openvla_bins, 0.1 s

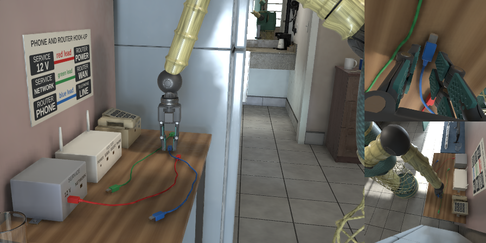R -47 81 1371, -1 96 28, 100 2 -3, 27. Base. Camera 490, 2 -96 -28

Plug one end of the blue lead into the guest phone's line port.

128 129 128 128 128 128 61 128 128 128
